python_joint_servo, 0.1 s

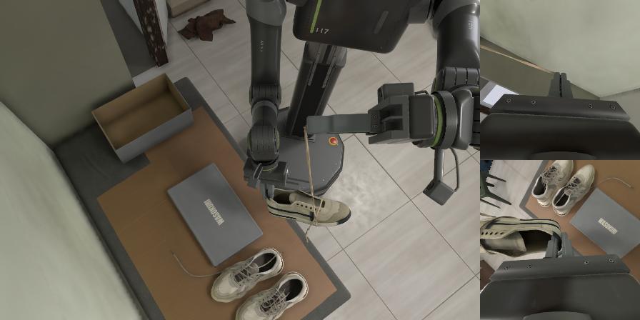R joints 25 -6 106 4 -108 13, 559 -128 325, 36 19 -91, -3 -98 -21, 7. L joints 104 10 41 83 -75 79, 660 -100 949, 17 -98 -13, 39 -5 92, 1. Torso joints 923. Camera 902 -157 1381, -38 -6 -92, -19 98 2
right.servo_j([0.439, -0.105, 1.853, 0.067, -1.881, 0.232])
right.gripper.move(0.007)
left.servo_j([1.808, 0.169, 0.717, 1.442, -1.309, 1.375])
left.gripper.move(0.001)
torso.move(0.923)

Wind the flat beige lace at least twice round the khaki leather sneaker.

right.servo_j([0.439, -0.102, 1.855, 0.075, -1.880, 0.236])
right.gripper.move(0.000)
left.servo_j([1.804, 0.169, 0.721, 1.442, -1.309, 1.376])
left.gripper.move(0.000)
